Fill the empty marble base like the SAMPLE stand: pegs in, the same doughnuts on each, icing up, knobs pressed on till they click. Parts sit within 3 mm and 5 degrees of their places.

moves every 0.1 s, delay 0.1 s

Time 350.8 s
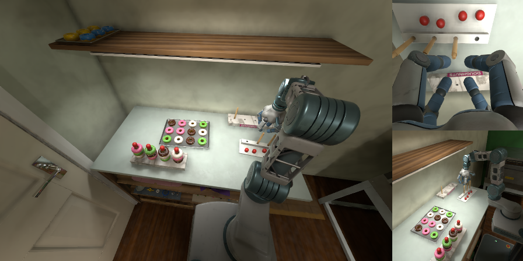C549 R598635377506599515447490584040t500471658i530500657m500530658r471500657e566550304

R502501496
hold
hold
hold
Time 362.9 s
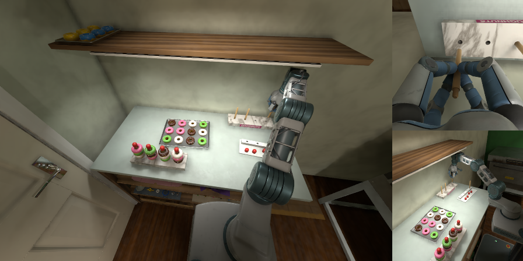C549 R628640423511597523439488579007t500486657i514500657m500512657r488500657e589580344

R500499500
R500500500
R499506499
R499512497
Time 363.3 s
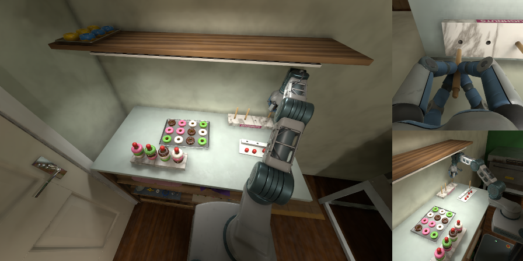C549 R629640424511597524439488579007t500486657i514500657m500512657r488500657e589580344

R499514497
R499513498
R500512500
R500510500i486499493m501487493r513499493
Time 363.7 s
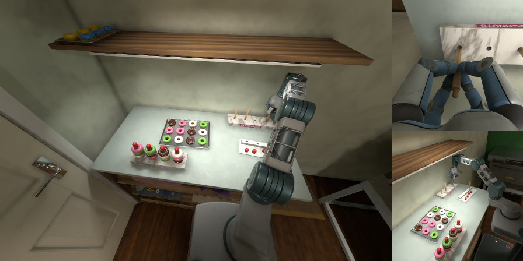C549 R628646423511597523439488579007t500486657i514500657m500512657r488500657e589579343

R500509500i486499493m501487493r513499493
R500508500i486499493m501487493r513499493
R501508501i486499493m501487493r513499493
R502509502i486499493m501487493r513499493
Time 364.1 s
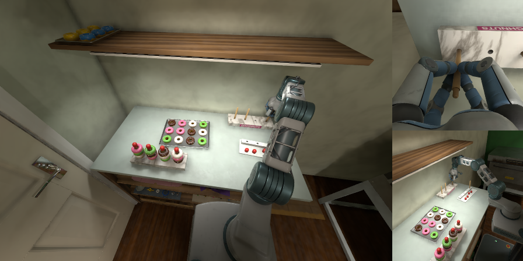C549 R628650423511597523439488579007t500486657i514500657m500512657r488500657e589579343

R502510502i486499493m501487493r513499493
R501511502i486499492r513499492
R500507501i486498492m501487492r513498492
R500503500i486498492m501487492r513498492
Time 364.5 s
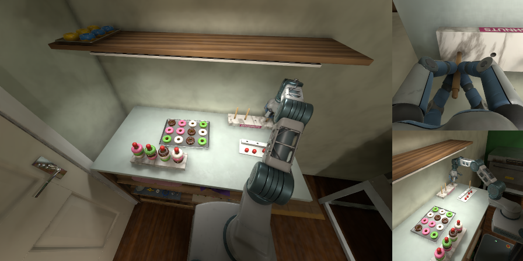C549 R629654423511597523439488579007t500486657i514500657m500512657r487500657e589581344

Ri486498493m501487493r514498493
Ri486498493m501487493r513498493
Rt500507496i488499494m501489494r512499494
R500501500t500503499i495499498m500495498r505499498
Rt500499500i501500500m500501500r499500500
Rt500497500i503500500m500503500r497500500
R500501501t500495500i505500500m500504500r496500500
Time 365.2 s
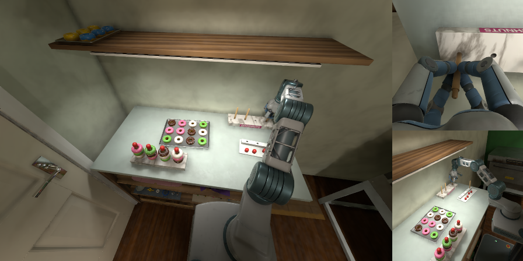C549 R629654423511597524439488579009t500485657i514500657m500513657r486500657e590581344

R500490501t500485501i515500500m500516500r485500500
R500475500t500488501i513500500
R500466499m500511500r490500500
R500466498
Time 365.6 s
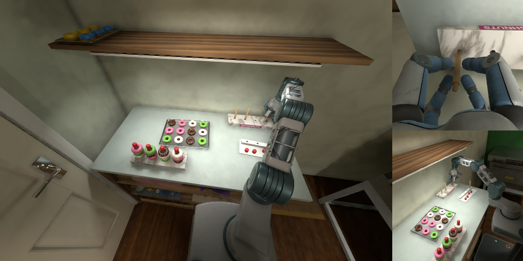C549 R629652423511597523439488579028t500474657i524500657m500522657r477500657e589581344

R499474489
R499483476499501501500
R499486462498502501500
R500486453498502501500
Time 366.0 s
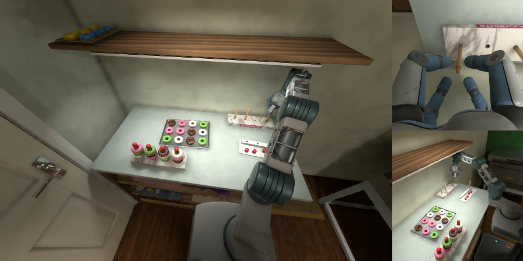C549 R628638418511597523440488579040t500471658i529500657m500529657r471500657e588574339

R501485448498502502500
R502485447498503502500
R504490448498503502500
R503497448498503502500
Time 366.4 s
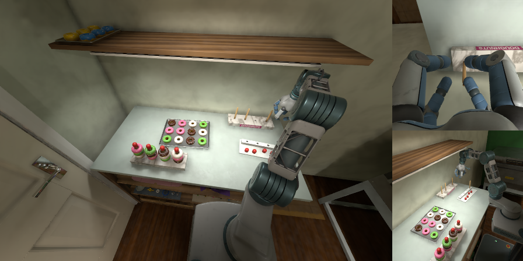C549 R629632397510597521443489581040t500471658i530500657m500529657r471500657e585560323

R502503447
R501507448498502501500
R500509458498502501500
R499509471498502501500
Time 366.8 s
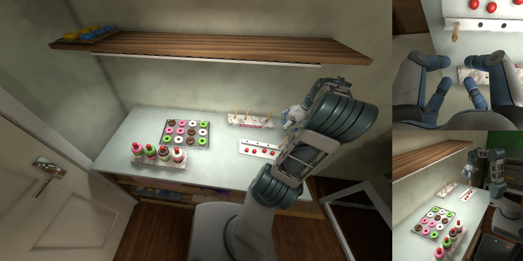C549 R630633375510598519446489583040t500470658i530500657m500529657r471500657e581553307

R499506485498501501500
R500502494
hold
hold
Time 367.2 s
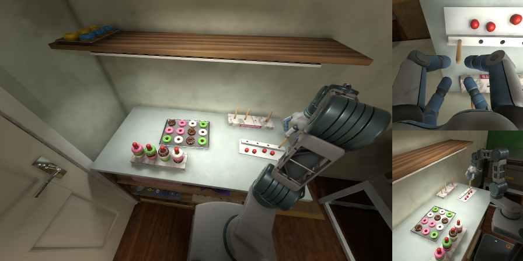C549 R630635367509598517447490584040t500470658i530500657m500529657r471500657e579551302

R500512500t500504500i497500500m500497500r503500500
R499525500t500505500i496500500m500495500r505500500
R500534501t500505500i496500500
R500536501t500505500i496500500m500495500r505500500
